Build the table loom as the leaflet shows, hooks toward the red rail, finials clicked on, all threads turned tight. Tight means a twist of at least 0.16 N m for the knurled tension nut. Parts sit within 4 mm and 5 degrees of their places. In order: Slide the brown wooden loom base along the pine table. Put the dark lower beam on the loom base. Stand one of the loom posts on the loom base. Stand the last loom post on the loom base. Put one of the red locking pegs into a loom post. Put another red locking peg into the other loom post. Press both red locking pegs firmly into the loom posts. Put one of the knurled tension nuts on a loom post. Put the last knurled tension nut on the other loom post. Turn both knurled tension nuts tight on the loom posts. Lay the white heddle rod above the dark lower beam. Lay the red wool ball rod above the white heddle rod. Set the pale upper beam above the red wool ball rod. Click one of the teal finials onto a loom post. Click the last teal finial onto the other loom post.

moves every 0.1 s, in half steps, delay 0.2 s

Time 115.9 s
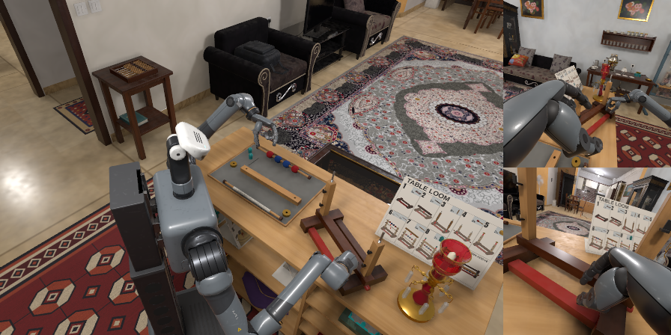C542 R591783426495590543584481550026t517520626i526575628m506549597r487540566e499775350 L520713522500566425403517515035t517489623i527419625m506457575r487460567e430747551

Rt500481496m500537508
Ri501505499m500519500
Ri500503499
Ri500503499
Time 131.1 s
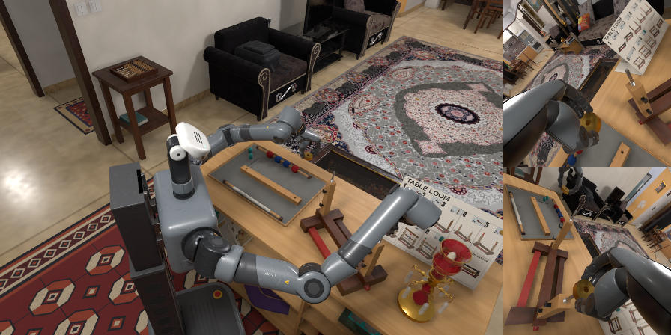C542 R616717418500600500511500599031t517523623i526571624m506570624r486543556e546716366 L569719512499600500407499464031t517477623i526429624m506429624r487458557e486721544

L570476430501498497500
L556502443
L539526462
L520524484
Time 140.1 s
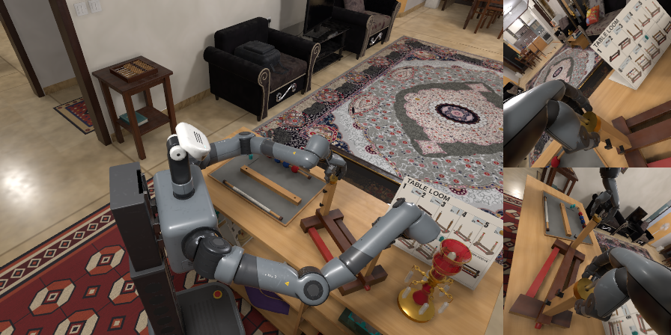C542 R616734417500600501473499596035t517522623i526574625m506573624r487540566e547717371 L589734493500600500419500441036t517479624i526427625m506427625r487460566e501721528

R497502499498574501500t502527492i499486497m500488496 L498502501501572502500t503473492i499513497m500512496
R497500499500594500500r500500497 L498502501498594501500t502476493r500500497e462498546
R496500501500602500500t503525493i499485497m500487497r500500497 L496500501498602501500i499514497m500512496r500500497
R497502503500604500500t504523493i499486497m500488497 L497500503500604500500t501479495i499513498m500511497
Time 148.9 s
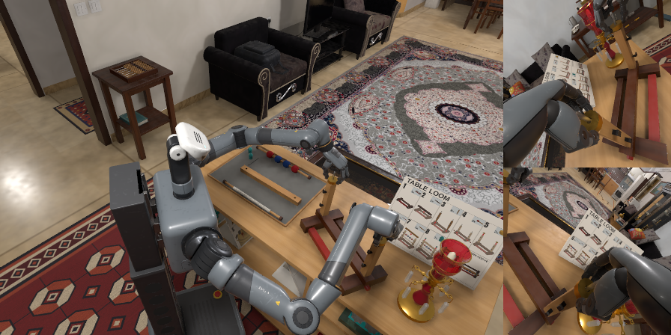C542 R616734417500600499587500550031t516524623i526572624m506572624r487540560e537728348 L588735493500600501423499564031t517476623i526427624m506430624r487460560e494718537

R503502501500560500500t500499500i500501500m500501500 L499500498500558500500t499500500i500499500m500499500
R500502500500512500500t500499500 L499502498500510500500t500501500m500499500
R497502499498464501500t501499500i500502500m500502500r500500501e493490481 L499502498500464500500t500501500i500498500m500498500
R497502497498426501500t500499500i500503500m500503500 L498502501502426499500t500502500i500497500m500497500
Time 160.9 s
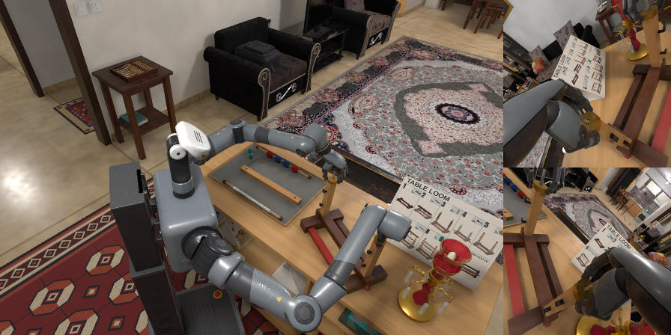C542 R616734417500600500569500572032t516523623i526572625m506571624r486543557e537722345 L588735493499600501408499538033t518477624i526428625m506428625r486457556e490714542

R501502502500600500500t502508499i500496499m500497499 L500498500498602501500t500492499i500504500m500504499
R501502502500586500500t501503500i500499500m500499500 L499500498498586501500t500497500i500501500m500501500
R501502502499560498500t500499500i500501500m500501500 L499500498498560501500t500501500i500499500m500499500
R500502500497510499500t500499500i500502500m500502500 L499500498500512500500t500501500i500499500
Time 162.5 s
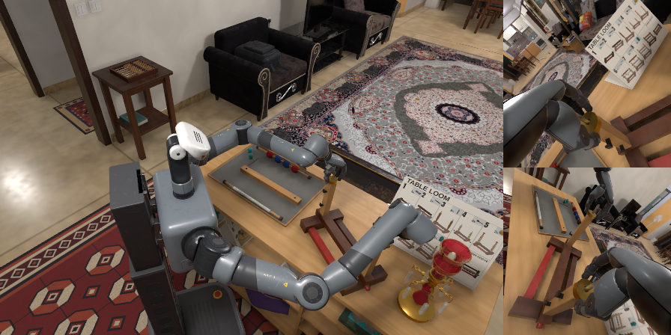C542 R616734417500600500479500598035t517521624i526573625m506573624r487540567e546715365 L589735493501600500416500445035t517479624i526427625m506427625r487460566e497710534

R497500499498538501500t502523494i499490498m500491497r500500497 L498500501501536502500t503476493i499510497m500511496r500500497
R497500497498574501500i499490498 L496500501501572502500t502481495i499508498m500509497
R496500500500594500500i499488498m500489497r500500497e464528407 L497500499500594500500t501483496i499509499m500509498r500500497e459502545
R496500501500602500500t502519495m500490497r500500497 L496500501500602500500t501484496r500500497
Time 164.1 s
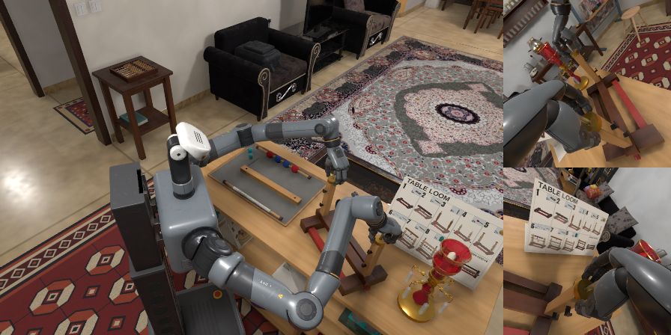C542 R616734418500600500596500527037t516520624i526574625m506574624r487540560e537721346 L589735494500600501440499580037t518480624i526425625m506427625r487460560e494712537

R501502497502396499500m500502500r500500505 L501504497500396500500t499504500i500498500r500500505
R502502499502396499500 L501504497499396498500r500500505
R502502499502398499500t501505500i500497500m500497500r500500503 L501504497499398498500t499495500i500503500m500503500
R502500499502398499500t500506500i500495500m500495500 L501502497500396500500t500493500i500505500m500505500r500500502
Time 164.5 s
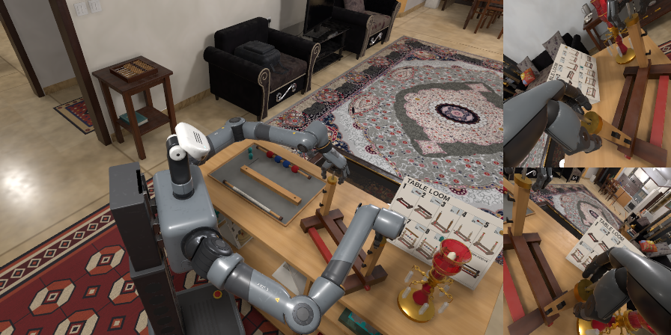C542 R616734417500600499549500587046t516516624i526578625m506578624r487540565e538720347 L588735493499600501401499514047t517485624i526421625m506422625r487460565e489710542

R502502499500400500500m500495500 L502502499500400500500m500505500
R502502499500416500500t500504500i500495500m500495500 L502502499502416499500t500495500i500505500m500505500
R501502502500442500500i500499500m500499500 L500502500502442499500i500505500m500504500
R498500501497490499500t501513498i500494499m500495499r500500498 L498502501503490501500t501492499i500503500m500504499r500500499e507486491
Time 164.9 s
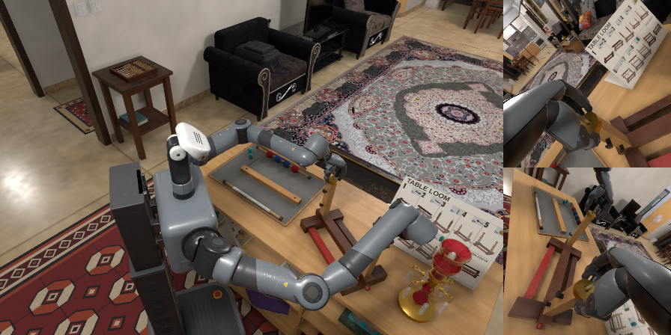C542 R616734417500600501479499598036t517521624i526573625m506573625r487540566e546715365 L589735493500600500416500445036t517479624i526426625m506427625r487460567e497709535

R496500500497536499500t502523494i499489498m500491497r500500497 L498502501503536501500t502482495i500507498m500507497r500500497
R497500497498574501500t502525492i499487497m500489496 L497502499501572502500t503478494i499508498m500508497
R497502499500596500500t503523493i499487497m500488496r500500497 L497502499500594500500t501484496i499507499m500506498r500500497
R496502501500602500500t503519495i499488497m500489497r500500497e459512413 L497500503500602500500i499509498m500508498r500500497
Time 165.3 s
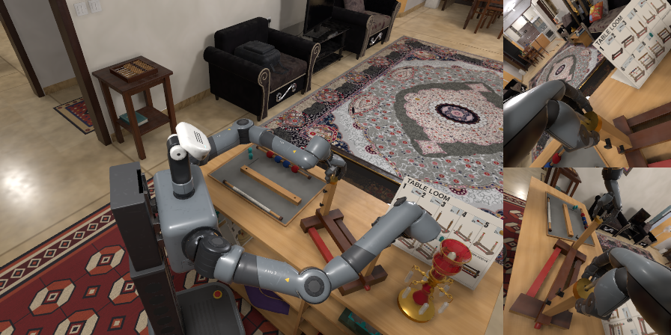C542 R616734417500600499498501600032t516524623i526573625m506572624r487540564e544717359 L589735493499600501407500462032t517476623i526427624m506429624r487460564e494709537

R497500503500602500500t503518496i499489498m500491498 L497500503498604501500r500500497
R497502503500604500500t503516496i499491498m500492498r500500497 L499502503498604501500t501486497i499509499m500507498r500500497
R499502503502604499500t503515497i499492499m500494499 L501500502498604501500t501487497i499508499r500500497
R499502503500604500500t502512498i499493499m500495499r500501497 L501500502498604501500i499507499
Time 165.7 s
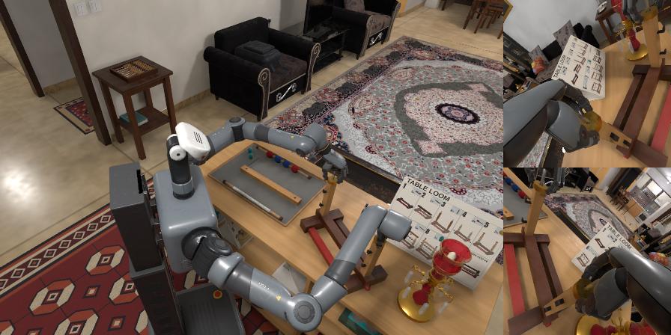C542 R616734417500600499569501572032t516523623i526572624m506571624r487540561e537719344 L588735493499600501408499538032t517477624i526427624m506429624r487460561e489711542

R501504502500600500500t502509498i500495499m500496499 L500500500498602501500t500491498i500505499m500504499
R501502504499584498500t500503500i500498500m500498500r500500501 L500500500498586501500t500497500i500502500m500501500r500500501
R501502502499560498500t500500499i500501500m500501500 L499500498500560500500t500501500i500499500m500499500
R500502500500512500500t500499500i500502500 L499500498500510500500t500501500i500499500m500499500
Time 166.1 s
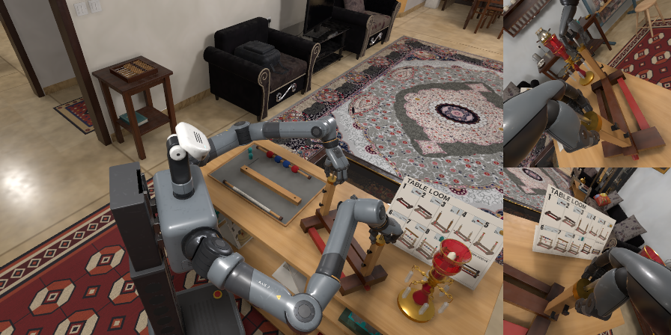C542 R616734418500600501600500509033t516522624i526572625m506571624r487541558e538719347 L589735494500600500457500590033t517478624i526427625m506429624r487460559e497712534

R498502501498462501500t501499500i500502500m500502500 L497500499501462502500t500501500i500498500m500498500e477496530
R497502499498426501500t501499500i500503500m500503500 L498502501501426502500t500502500i500497500m500497500
R497500499500406500500t500494500i500505500m500506500r500500501 L498502501500406500500t500506500i501495500m500494500r500500501
R501500497502400499500t500495500i500504500r500500504 L499504498499398498500r500500504
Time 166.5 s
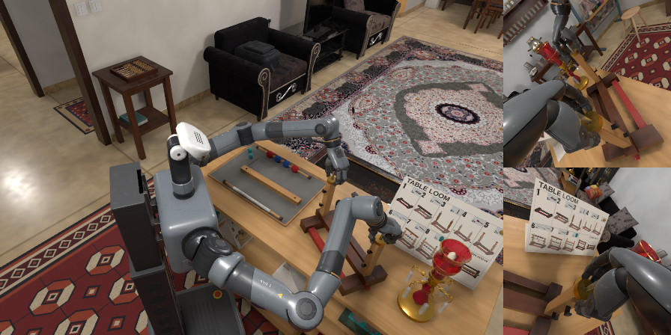C542 R616734418500600500596500528038t516520624i526574625m506574625r487541560e537719345 L589735494499600501440499580037t517480624i526425625m506427625r487460560e494711537

R503500497502398499500i500502500m500503500r500500505 L500502496499396498500i500498500m500497500r500500505
R503502497502396499500t501499500r500500505 L501504497500398500500t500501500r500500505
R501502497502396499500t501505500i500497500m500497500 L502504499502398499500t500495500i500503500m500503500
R502502499500398500500t501510500i499492500m500491500r500500502 L501502497502396499500t500491500i499508500m500509500r500500502e530478472
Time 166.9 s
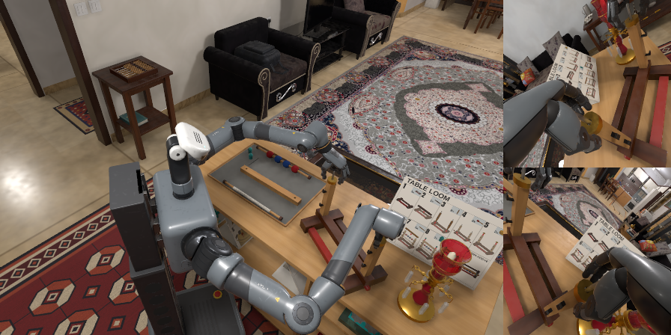C542 R616734417500600500549500587046t516515624i526578625m506578625r487540565e538719347 L588735493499600500401499515046t517485624i526421625m506422625r487460565e489710542

R502500499500402500500t500502500i500498500m500497500 L501502497501400497500t500495500i499506500m500505500
R501500502500416500500t500508499i500496499m500496499r500500499 L502500499502416499500t500492498m500503499r500500499
R501502502500436500500t501517496i499492498m500493497r500500497 L500502500500436500500t501483496i500506499m500505498r500500497
R498502501499466498500t502528492i499486497m500487496 L500502500502464499500t503473492i499511497m500510496
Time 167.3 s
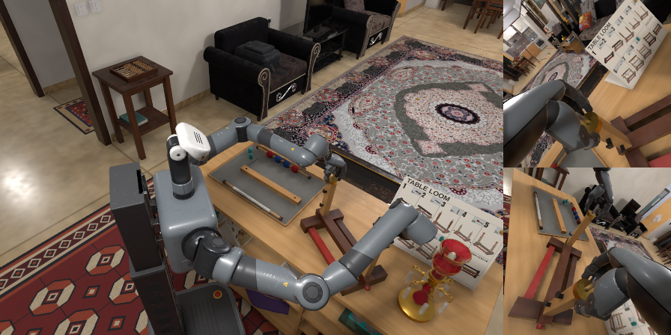C542 R616734417500600501479499598036t517521624i526574625m506573625r487540566e546714364 L589735493500600500416500446035t516479624i526427625m506428624r487460566e497707535

R497500499497490499500t502527492i499485497r500500497 L500502500503488501500t504474492i499513496m500512496r500500497
Rt502523493i499486497m500490497r500500497 L497500499t504474492i499516496m500514496r500500497
Rt502518496i499489498m500492498
R500500500500504500500r500500497 L500500500500504500500t504477494i499514497m500511497r500500497
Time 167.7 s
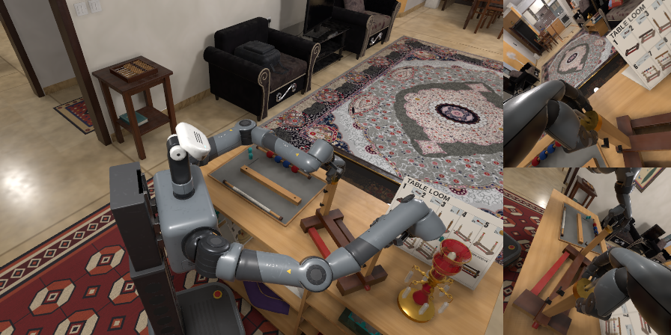C542 R616734417500600500464500593031t516524623i526573624m506571624r487541562e547711370 L589735493500600501426500433031t516475623i526427624m506429624r487460562e499707532

R500500500500524500500t502518495 L500500500500524500500t504482496i499511498m500508498r500500497
R497502499500548500500r500501497 L498502501500550500500
R495502498500574500500t503520495i499489498e471526410 L496502501500574500500t503480495i499512498r500499498e458498543
R496502500500594500500r500501498 L496502501500594500500r500499498
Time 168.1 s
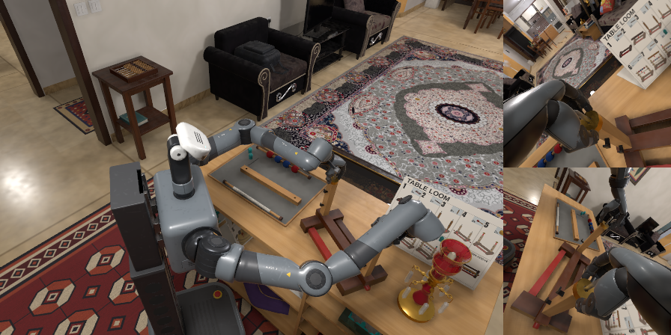C542 R616734417500600500482500598031t516524623i526572624m506571624r487541559e546715364 L589735493500600501414500448031t518476623i526427625m506430624r487460559e496707535

R496502501500602500500t504523493i499487497m500490497r500501498 L498502501498602501500t502477493i499514497m500510496
R497502503500604500500t504526492i499486497m500489496 L499502503498604501500t502475492i499515496m500511496r500499499
R499502503500602500500t504527491i499485496r500501499 L499502503498602501500t502473491i499516496m500512496
R499502503500602500500m500489496 L500502500498602501500r500499499
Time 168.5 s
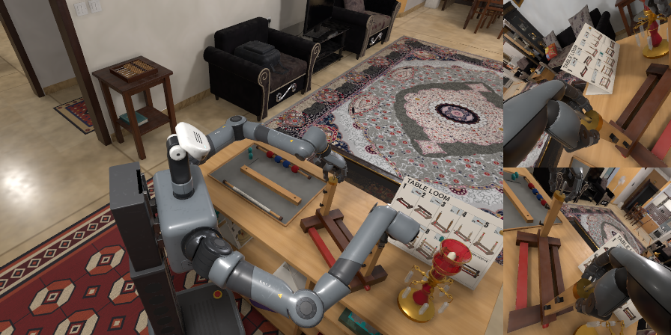C542 R616734417500600499554500584031t516524623i526572624m506571624r487542557e538718346 L588735493499600501402499520031t518476623i526427625m506430624r487459557e489709543

R499504503500604500500 L500502500498604501500
R501504502500600500500 L500500500498602501500
R501502502500584500500 L500500500500586500500
R501502502500564500500 L499502498499562498500
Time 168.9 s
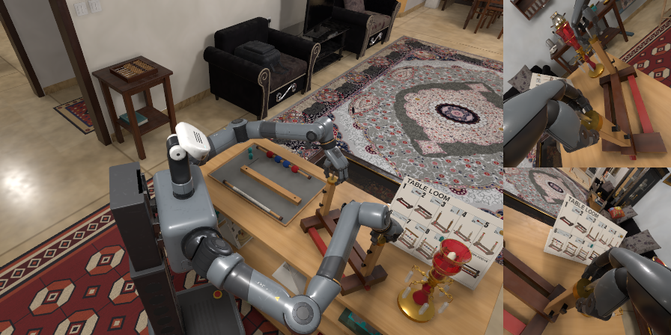C542 R616734417500600500597500523031t516524623i526572624m506570624r486543556e537718345 L588735494499600501444499583030t517476623i526427625m506430624r486458556e495711537

R500502500498536501500 L497500499500534500500
hold
Rt505524493i499487497m500490497 Lt501481494i499512497m500508497r500499500
Rt504518495i499490498m500493498 Lt501482495i499511498m500507498
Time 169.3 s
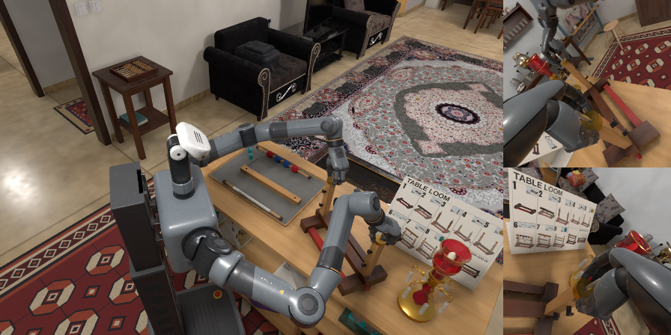C542 R616734418500600500600500493031t516524623i526572624m506570624r486543556e540718349 L588735494500600500471500596030t517476623i526427625m506430624r486458556e500710530

hold
hold
R498504501t503519495
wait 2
Rt502510498i500495499m500497499 Lt501491498i500506499m500504499
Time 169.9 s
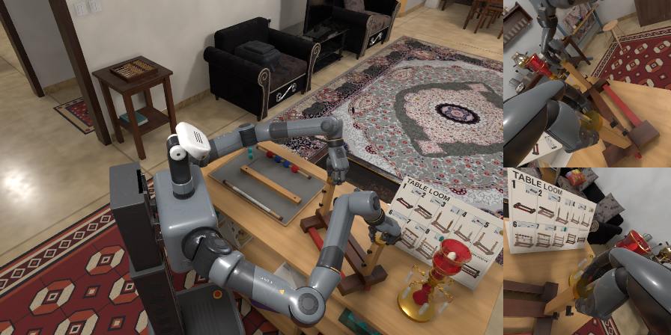C542 R616734418500600500600500493032t517523623i526573624m506571624r486543556e540718349 L588735494500600500471500596032t517477623i526427625m506430624r486457556e500710531

Rt500500499i500499500m500499500 Lt501500500i500500501m500501500
Rt500499500i500501500m500501500 Lt500501500i500499500m500499500
Rt500499500i500502500m500501500 L500502500t500501500i500498500m500498500
Rt500499500i500502500m500503500 Lt500501500i500498500m500497500
Rt500498500i500503500m500503500 Lt500502500i500497500m500497500
Rt500494500i500504500m500506500r500499504 Lt500507500i500495500m500494500r500502504
Ri500503500r500499505 Lt500506500i500497500r500501505
Rr500499505 Li500500499m500497500r500501505
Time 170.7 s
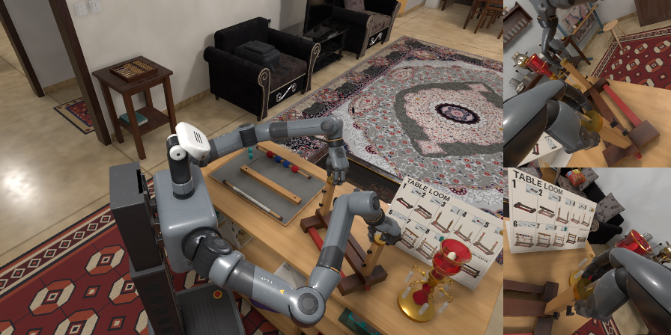C542 R616734418500600500600500493038t516520623i526576625m506574624r486543556e540718349 L588735494500600500471499596038t517480624i526423625m506426624r486457556e500710530

Rr500499505 Li500501500r500501505
R500502500500488500500t501500500r500499505 L500502500500488500500i500501500r500501505
R500502500500464500500r500499504 L500502500500464500500r500501504e475496531
R497500499502438499500 L498502501500438500500r500501503
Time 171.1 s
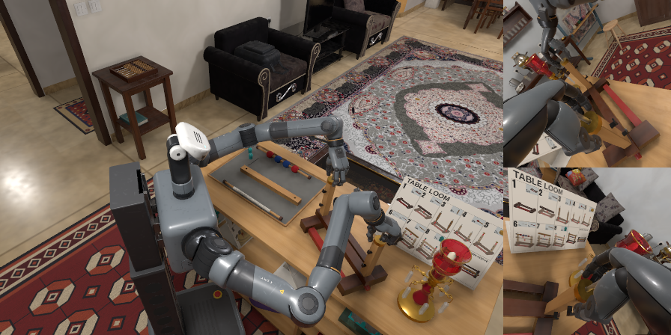C542 R616734418500600500600500494046t516515623i526578624m506578624r487541563e539718349 L588735493500600500470499595046t517485624i526422625m506422624r487459563e500710531

R497500499502414499500r500500501 L497502499500414500500
R497500499502402499500r500500501 L497502499501402497500
R500500496501398497500 L499502498499398498500
R503500497501396497500 L501502497499396498500
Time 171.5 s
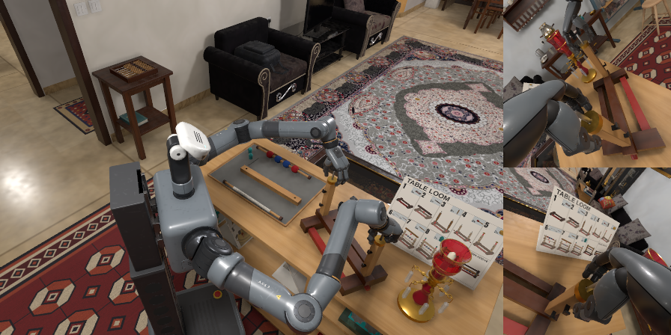C542 R616735418499600499589501545046t517515623i526578624m506578624r487540566e536718343 L588735494499600501426499567046t517485624i526422625m506422624r487460567e490710541

R504502499502396499500 L501502497500396500500
R502500499501398502500t500505500i500495500m500495500 L502504499500398500500t500494500i499506500m500505500
R503500501500398500500t500511500i499489500m500490500 L502504499502398499500t500489500i499511500m500511500e539478462
R501502502502408499500m500489500 L502502499502406499500t500496500i500502500m500502500
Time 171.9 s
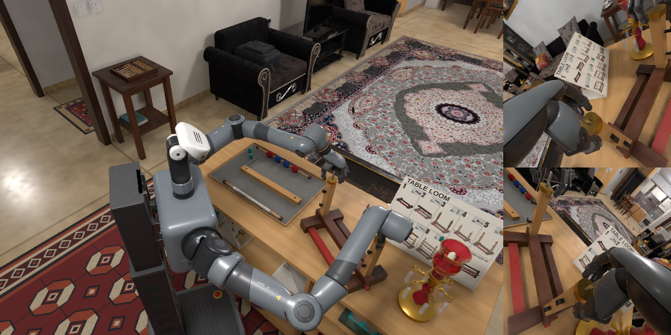C542 R616735417500600500531500595046t517516623i526578624m506578624r487540567e541718352 L588735493499600500400499495046t517485624i526422625m506422624r487460567e491707541

R500502500500426500500t500504500i500499500m500501500r500500499 L502500499502424499500t501488498i500504499m500504499r500500498
R499502498498452501500t501513497i500495498m500499499r500500497 L500500500502452499500t502478494i499508497m500507496r500500497
R498502501498478501500t502524493i499490497m500494497 L500500500502478499500t502473492i499513497m500511496
R498502501t502524493i499487497m500490497r500500497 Lt503476493i499513497m500511496r500500497
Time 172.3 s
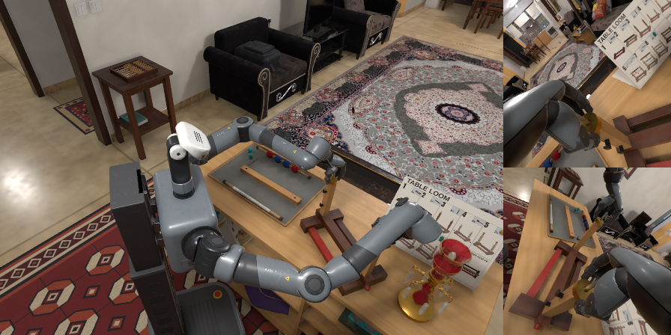C542 R616734417500600501469499595034t517521624i526573625m506572624r487540566e547711369 L589735493500600500422500437033t517478623i526428625m506428624r487460566e498705533

R498500501499500498500t501521494i499486497m500489497r500500497 L497500499t503478494i499514497m500512497r500500497
Rr500500497 Lt503483496i499511498m500510498r500500497
Rt501522494i499486497r500500497 Lr500500497
Ri499486497r500500497 Lr500500497
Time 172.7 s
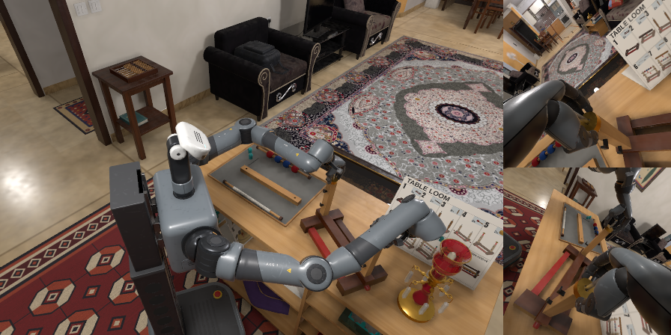C542 R616734417500600500464500593031t517524623i526572624m506571624r487540562e547711370 L589735493500600501426501433031t516476623i526429624m506429624r487460562e499705532

R499502498500514500500t502524493m500489497 L498500501500512500500m500509497
R499502498500536500500i499485497r500501497 L498500501500536500500r500499498
R497502499500562500500t503525492m500488496 L498502501498562501500
R496502500500586500500t504526492i499485496e465522406 L498502501499586503500t502480495i499511497r500499499e456500542
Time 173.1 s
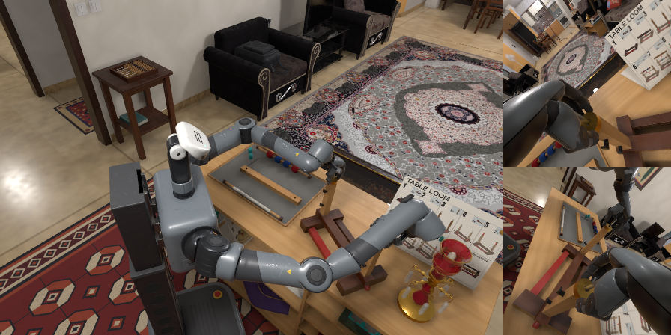C542 R616734417500600500472500596031t516524623i526572624m506571624r487541559e546713365 L589735493500600501421501439031t517477623i526429625m506429624r487460559e497706534

R496502501500598500500r500501499 L498502501500600500500t502477494i499513497m500510497r500499499
R496502501500602500500 L498500501500604500500t502474492i499514496m500511496r500499499
R499502503500604500500 L499500503498604501500t502473492m500512496r500499499
R499504503502604499500 L499502503498604501500r500499499
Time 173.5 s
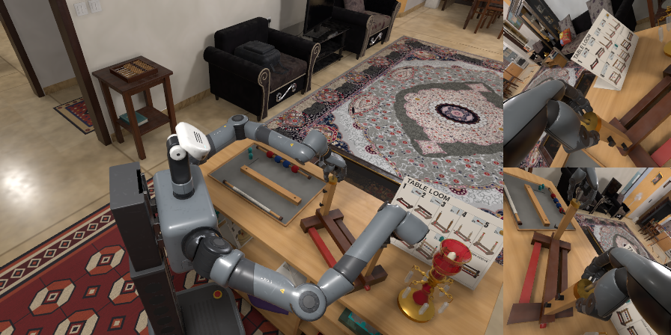C542 R616734417500600499536501593031t516524623i526571624m506571624r487542557e538718347 L588735493499600501400499500031t517477623i526429625m506430624r487458557e489707542

R499504503502602499500 L501500502497604499500
R499504503500602500500 L501500502498604501500
R501504504500592500500 L501500502498594501500
R503504501500574500500 L500500500498576501500
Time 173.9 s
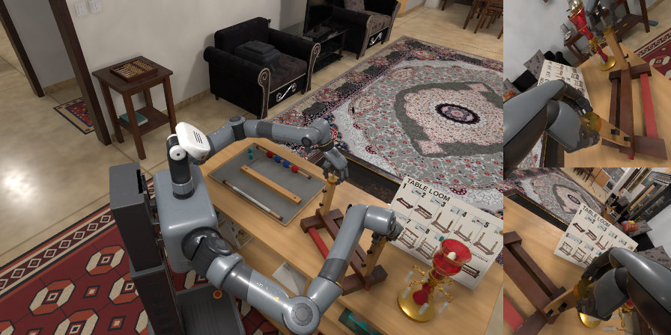C542 R616734417500600500591500540031t516524623i526571624m506571624r486542557e536717343 L588735494500600501429499571031t517476623i526429624m506430624r486457556e493710539

R500504500498548501500 L499500498500548500500
R500502500498522501500 L499500498500522500500
Lt501476493i499513497m500510497
Lt501473491i499515496m500511496
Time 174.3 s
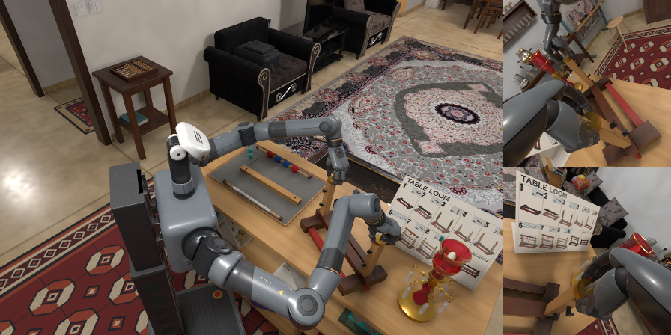C542 R616734418500600501600500494031t516524623i526571624m506571624r486542557e539717349 L589735494500600501470500595030t518476623i526429624m506430624r486457556e500709531

hold
Rt503514497i499493499m500494499 Lt500486497i499507499m500506498
Rt499500500i500499500m500499500 Lt500501500i500501500m500501500
Rt500499500i500501500m500501500 Li500499500m500499500
Rt500499500i500502500m500502500 Lt500501500i500499500m500498500
Rt500499500i500502500m500502500 Lt500501500i500498500m500498500
Rt500498500i500503500m500503500 Lt500502500i500497500m500497500
Rt501493500i501506500m500507500r500499504 Lt499507500i501493500m500494500r500501504
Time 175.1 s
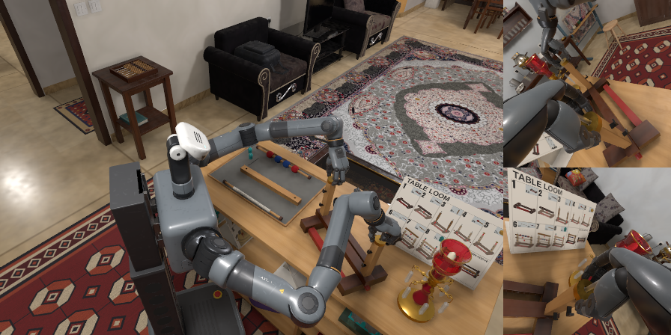C542 R616734418500600500600500493036t516521623i526574625m506573624r486542557e540717349 L589735494500600500471500596036t518479624i526426625m506427624r486457556e500709530

Rt501494500i500504500m500506500r500499505 Lt499506500i501495500r500501505
Rt501496500i500502500m500502500r500500506 Lt499504500i500498500m500497500r500501505
Rr500499506 Li500501500r500501505
R498502501500488500500r500499505 L500502500500486500500t499500500r500501505
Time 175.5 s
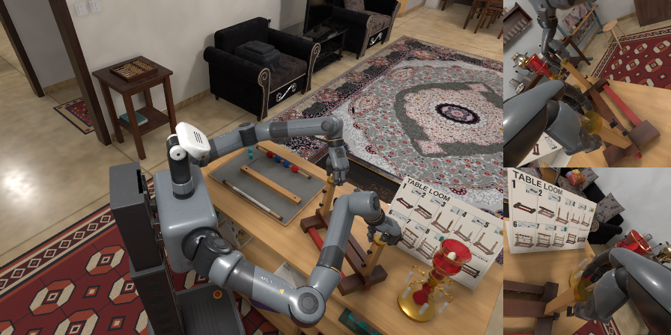C542 R616734418500600500600500493047t517515623i526578625m506579624r487541561e540717349 L589735494500600500471500596047t518485624i526421625m506422624r487458561e500709530

R498502501500464500500 L500502500500464500500r500501504e473494531
R497502499500438500500e482492468 L497502499500438500500
R497502497500414500500 L497502499500414500500r500500501
R499500496502402499500 L497502499500402500500r500500501
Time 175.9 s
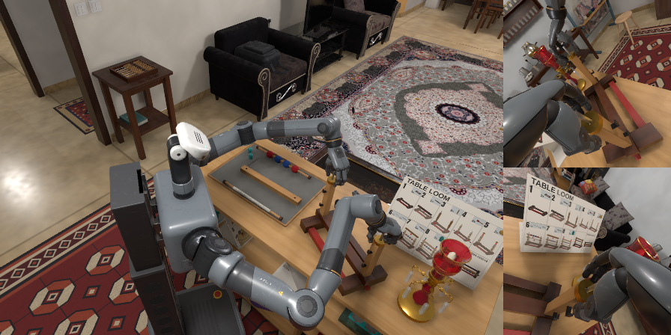C542 R616735418500600500598500520046t517515623i526578625m506578624r487540566e537717345 L589735494499600501447499585046t517485624i526422625m506422624r487460566e495709537

R500500496502398499500 L499502498499398498500
R503500497502396499500 L501502497501396497500
R502502499502396499500 L501502497499396498500
R502502499502398499500t500506500i499495500m500495500 L502504499499398498500t500494500i499506500m500505500
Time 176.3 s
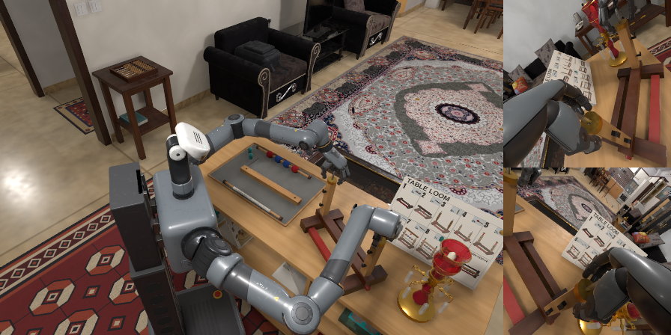C542 R616734417500600499557501582046t517515623i526578625m506578624r487540566e537717344 L588735493499600501403499524046t517485624i526422625m506422624r487460567e488706543

R502500499500398500500t500511500i499489500m500490500 L502504499502396499500t500488500i499511500m500511500
R503502501500408500500t500504500i500498500m500499500 L502502499502406499500t500495500i500502500m500502500
R501502502500426500500t501510498i500496499m500497499r500500498 L502500499502426499500t501488498i500505499m500504499r500500498e539482456
R498502501498450501500t502519495i499492498m500494498r500500497 L500500500503452501500t503478494i499509497m500507497r500500497
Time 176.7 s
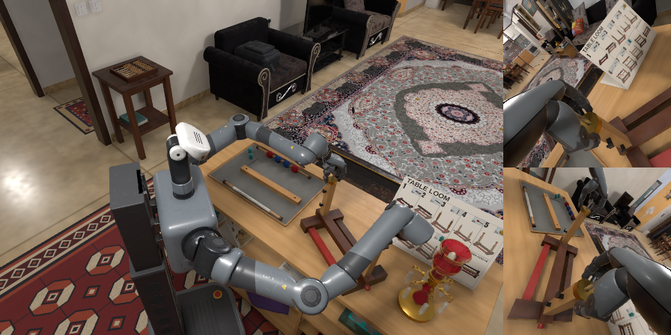C542 R616734417501600501486500599034t517521624i526572625m506571624r487540566e545714361 L589735493500600500413500451034t516479624i526428625m506429625r487460567e495705536

R498500501498478501500t502525493i499487497m500489497 L500500500501478502500t504473492i499513497m500512496
Rr500500497 Li499513497r500500497
R497500499t502526493i499485497m500486496r500500497 L498500501t506473492i499516497m500514496r500500497
Rt502526492i499484496
